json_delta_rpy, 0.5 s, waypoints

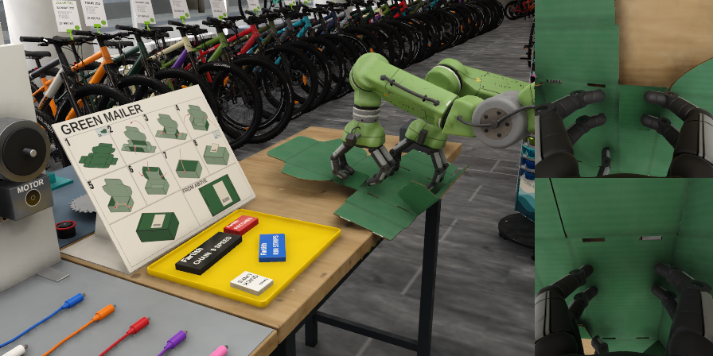R 509 -40 863, 26 1 -96, -96 1 -26, 86, tips 18 -51 147, 18 51 146, -18 50 147, -18 -49 147. L 591 93 881, 7 0 -100, 100 -1 7, 48, tips 18 32 131, 18 -32 131, -18 -32 131, -18 31 130. Base. Camera 106 1263 1341, 50 -80 -34, -85 -52 -4

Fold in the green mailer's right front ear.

{"right": {"position": {"x": 3.3, "y": -0.8, "z": -11.6}, "rotation": {"roll": -0.2, "pitch": 8.4, "yaw": 0.1}, "grip": 0.55, "thumb": {"thumb_x": 0.0, "thumb_y": -0.1, "thumb_z": 0.0}, "index": {"index_x": 0.0, "index_y": -13.4, "index_z": 1.1}, "middle": {"middle_x": 0.0, "middle_y": -2.6, "middle_z": 0.9}, "ring": {"ring_x": 0.0, "ring_y": 6.0, "ring_z": 0.0}}, "left": {"position": {"x": -10.6, "y": 38.2, "z": 46.3}, "rotation": {"roll": -0.1, "pitch": 3.5, "yaw": 0.0}, "grip": 0.40, "thumb": {"thumb_x": 0.0, "thumb_y": 1.0, "thumb_z": 1.0}, "index": {"index_x": 0.0, "index_y": -2.0, "index_z": 2.0}, "middle": {"middle_x": 0.0, "middle_y": -2.0, "middle_z": 2.0}, "ring": {"ring_x": 0.0, "ring_y": 2.2, "ring_z": 2.2}}, "base": {"forward": 0.2, "left": 0.0, "turn_left": 0.0}}
